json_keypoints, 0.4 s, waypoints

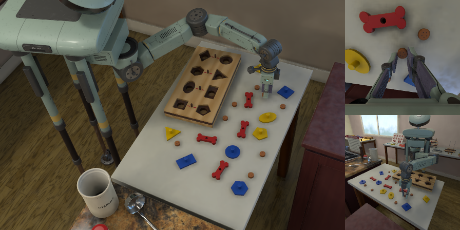R 820 49 34, 0 0 -100, 5 100 0, 22. Base. Camera 850 -1255 1501, -22 59 -78, 97 22 -10
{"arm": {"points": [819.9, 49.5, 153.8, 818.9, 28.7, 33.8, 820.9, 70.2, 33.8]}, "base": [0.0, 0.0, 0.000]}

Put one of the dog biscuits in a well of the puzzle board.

{"arm": {"points": [706.7, 145.2, 209.0, 705.7, 127.2, 89.0, 707.5, 163.1, 89.0]}, "base": [-0.1, 0.1, 0.000]}
